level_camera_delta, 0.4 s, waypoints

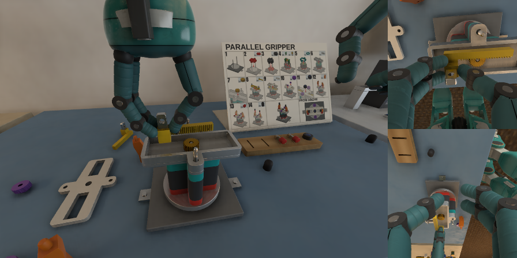R 210 27 178, -31 95 -5, 23 2 -97, 20, tips 0 -19 145, 12 18 147, -12 18 147. L -43 95 176, 0 100 0, 100 0 3, 12, tips 0 15 145, 12 -14 146, -12 -15 146. Base. Head -9 30. Camera 250, 0 51 86, 100 0 0

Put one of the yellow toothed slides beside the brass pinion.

R500500500500500500501t500500500i500500500m500500500 L500510500503500493488t500495498i500503499m500505498 B500500500 E501500
